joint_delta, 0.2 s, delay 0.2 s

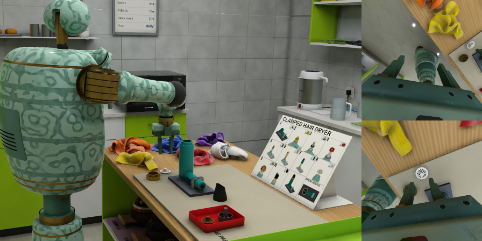R joints 85 3 -104 62 -117 88 -28, 514 -7 110, -1 -1 -100, 89 -47 0, 36. L joints 106 63 -97 123 134 -111 111, 376 271 287, -1 0 -100, 26 -96 0, 86. Torso joints 424. Base. Camera -750 -1437 647, 67 71 -21, 73 -68 3

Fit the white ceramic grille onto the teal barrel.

R457472484443499455421497 L500501500500500500499500 B500500500
